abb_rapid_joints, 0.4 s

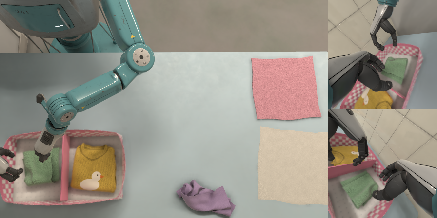R joints 92 22 -79 69 74 -55 21, 663 -57 929, -4 14 -99, 87 48 4, 45, tips 15 17 124, 21 76 125, 4 77 125. L joints 79 27 -64 91 58 -67 31, 601 55 924, -3 -14 -99, -88 48 -4, 45, tips 15 -17 124, 21 -77 125, 4 -77 125. Torso joints 243. Base. Camera 751 440 2042, -23 0 -97, 1 100 0
T_ROB_R: MoveAbsJ [92.0,22.1,-79.5,69.3,74.4,-54.6,21.4], vmax, fine, tool0;
T_ROB_R: g_MoveTo 45.0;
T_ROB_R: Set_thumb [14.9,16.5,124.1];
T_ROB_R: Set_index [21.2,76.5,125.4];
T_ROB_R: Set_middle [4.2,76.5,125.4];
T_ROB_L: MoveAbsJ [79.0,27.4,-64.3,90.7,58.0,-66.9,31.3], vmax, fine, tool0;
T_ROB_L: g_MoveTo 44.7;
T_ROB_L: Set_thumb [14.9,-17.1,124.3];
T_ROB_L: Set_index [21.0,-76.9,124.8];
T_ROB_L: Set_middle [4.3,-76.8,125.0];
Set_torso [242.6];
Set_base [0.0,0.0,0.0];

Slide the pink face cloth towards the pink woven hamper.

T_ROB_R: MoveAbsJ [90.9,20.1,-77.7,69.6,80.8,-55.6,6.1], vmax, fine, tool0;
T_ROB_R: g_MoveTo 44.6;
T_ROB_R: Set_thumb [15.1,16.9,124.9];
T_ROB_R: Set_index [21.2,76.6,125.4];
T_ROB_R: Set_middle [4.3,76.6,125.3];
T_ROB_L: MoveAbsJ [76.1,34.7,-64.2,101.9,65.3,-65.3,19.9], vmax, fine, tool0;
T_ROB_L: g_MoveTo 44.8;
T_ROB_L: Set_thumb [15.1,-16.9,124.3];
T_ROB_L: Set_index [21.0,-77.1,124.8];
T_ROB_L: Set_middle [4.4,-76.4,125.0];
Set_base [0.2,-0.2,0.0];
